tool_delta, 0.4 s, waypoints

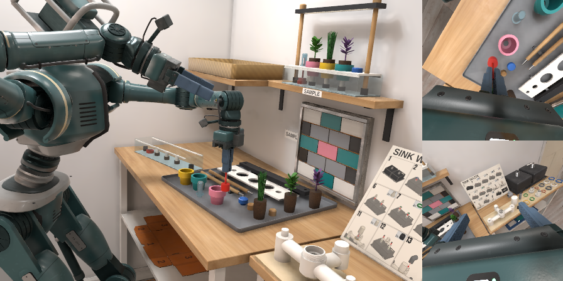R -4 93 816, 91 40 -1, -1 0 -100, 110. L 68 372 1183, 0 100 -1, 55 1 84, 5. Base. Camera 517, 1 24 97, 100 -5 0

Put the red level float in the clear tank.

R500500500500500500500 L633594471500501491495
